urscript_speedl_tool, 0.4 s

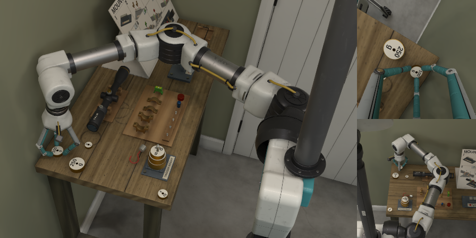R -296 1077 814, -13 99 4, -95 -14 27, 32, tips 0 -23 199, 19 11 199, -19 12 199. Camera 1092, 6 74 67, 100 -8 0

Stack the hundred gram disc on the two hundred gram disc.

speedl(in_tool([-0.022, -0.044, -0.007, 0.00, 0.00, 0.00]), a=5)
rq_move(230)
set_thumb([0.000, -0.002, 0.001])
set_index([0.000, 0.000, 0.000])
set_middle([0.000, 0.000, 0.000])
